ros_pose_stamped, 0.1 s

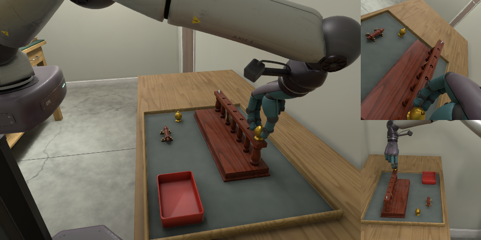R 640 -153 992, 0 0 -100, -4 100 0, 23, tips 16 29 123, 24 66 125, 6 68 125, -10 42 56, -22 41 51. Base. Camera 393 -567 1265, 13 87 -48, 99 -16 -2
pose: {position: {x: 0.6402, y: -0.1534, z: 0.9916}, orientation: {x: 0.018, y: -1.000, z: 0.000, w: 0.001}}
gripper: {position: 0.0234}
thumb: {thumb_x: 0.0158, thumb_y: 0.0285, thumb_z: 0.1235}
index: {index_x: 0.0238, index_y: 0.0661, index_z: 0.1246}
middle: {middle_x: 0.0062, middle_y: 0.0678, middle_z: 0.1249}
ring: {ring_x: -0.0102, ring_y: 0.0417, ring_z: 0.0563}
little: {little_x: -0.0219, little_y: 0.0415, little_z: 0.0511}
base: {forward: 0.0000, left: 0.0000, turn_left: 0.000}

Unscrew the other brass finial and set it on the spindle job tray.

pose: {position: {x: 0.6389, y: -0.1530, z: 0.9927}, orientation: {x: -0.275, y: -0.962, z: -0.001, w: 0.002}}
gripper: {position: 0.0357}
thumb: {thumb_x: 0.0148, thumb_y: 0.0215, thumb_z: 0.1235}
index: {index_x: 0.0238, index_y: 0.0731, index_z: 0.1245}
middle: {middle_x: 0.0062, middle_y: 0.0727, middle_z: 0.1249}
ring: {ring_x: -0.0102, ring_y: 0.0407, ring_z: 0.0603}
little: {little_x: -0.0219, little_y: 0.0405, little_z: 0.0541}
